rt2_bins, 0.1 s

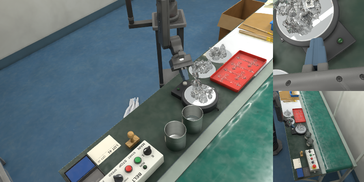R 437 46 819, 73 21 -65, 28 -96 0, 0. Camera 1250 -68 1550, -71 -11 -69, -3 99 -14

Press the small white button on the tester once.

0 128 128 128 128 128 128 254
